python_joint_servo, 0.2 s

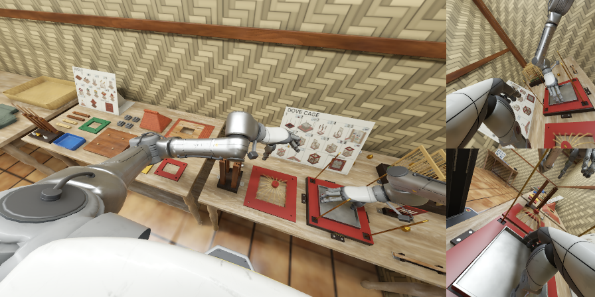R joints 53 70 -86 81 141 -48 -102, 525 -410 41, 1 6 -100, 0 100 6, 104, tips 8 -14 131, 26 122 130, 4 121 133, -11 113 131. L joints 46 33 -57 128 33 -58 32, 528 -77 292, 17 -30 -94, -46 82 -34, 104, tips 9 10 133, 25 -112 135, 6 -113 135, -11 -113 131. Torso joints 826. Base. Camera 128 22 740, 61 20 -77, 31 -95 0
right.servo_j([0.926, 1.219, -1.509, 1.413, 2.467, -0.845, -1.778])
right.gripper.move(0.104)
right.move_thumb(0.008, -0.014, 0.131)
right.move_index(0.026, 0.122, 0.130)
right.move_middle(0.004, 0.121, 0.133)
right.move_ring(-0.011, 0.113, 0.131)
left.servo_j([0.801, 0.582, -0.999, 2.230, 0.577, -1.021, 0.562])
left.gripper.move(0.104)
left.move_thumb(0.009, 0.010, 0.133)
left.move_index(0.025, -0.112, 0.135)
left.move_middle(0.006, -0.113, 0.135)
left.move_ring(-0.011, -0.113, 0.131)
torso.move(0.826)
base.move(0.000, 0.000, 0.000)

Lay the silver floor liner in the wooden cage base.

right.servo_j([0.928, 1.223, -1.510, 1.420, 2.462, -0.844, -1.772])
right.move_thumb(0.006, -0.035, 0.120)
right.move_index(0.027, 0.133, 0.126)
right.move_middle(0.004, 0.133, 0.129)
left.move_middle(0.007, -0.113, 0.135)
